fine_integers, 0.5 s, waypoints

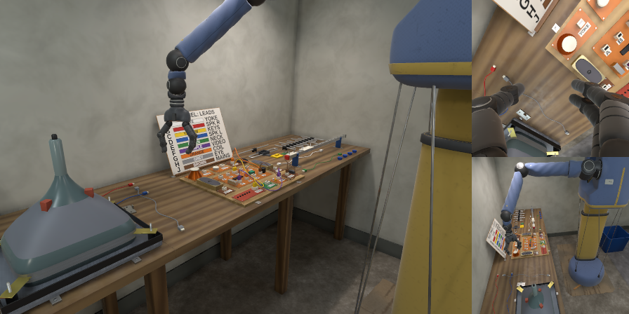R 394 -917 898, 6 5 -100, -71 71 -1, 85, tips 0 -60 177, 15 48 177, -15 48 177. Base. Camera 960 195 1232, -59 -75 -29, -78 62 0
39417,-91716,89824,-11722,28327,325,8519,0,-5970,17684,1517,4812,17738,-1517,4786,17727,0,0,0

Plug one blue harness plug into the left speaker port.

51147,-93600,84448,-8909,30025,17,4444,0,-3948,16479,1517,2470,16033,-1517,2467,16013,3,3,3
